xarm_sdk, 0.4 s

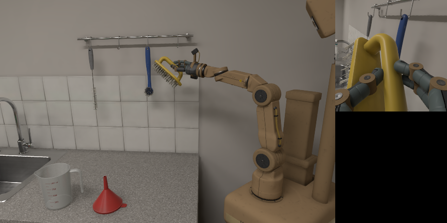R 130 -450 516, 31 -94 14, -93 -28 23, 13, tips 0 -14 121, 10 10 121, -10 17 123. Camera 832 421 603, -58 -77 -26, -80 61 -3
arm.set_servo_cartesian([129.6, -449.9, 516.4, 58.6, -74.7, 48.9])
arm.set_gripper_position(106)
arm.move_thumb(0.0, -14.1, 121.0)
arm.move_index(9.7, 9.9, 121.1)
arm.move_middle(-9.7, 17.1, 123.1)

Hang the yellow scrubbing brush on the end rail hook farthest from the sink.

arm.set_servo_cartesian([78.9, -447.4, 568.4, 37.9, -71.1, 61.5])
arm.set_gripper_position(0)
arm.move_thumb(0.0, 4.9, 111.5)
arm.move_index(9.7, 0.9, 117.1)
arm.move_middle(-9.7, -3.7, 114.2)
